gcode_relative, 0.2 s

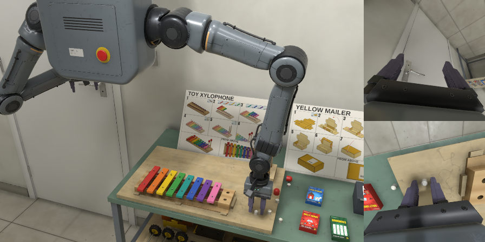R 81 -516 42, 0 0 -100, 0 100 0, 31. L 347 365 313, 39 27 -88, -57 82 0, 94. Base. Camera -972 -651 944, 83 33 -46, 36 -93 -3

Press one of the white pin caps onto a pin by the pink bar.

T1 G91 G1 X-0.1 Y0.4 Z-7.6
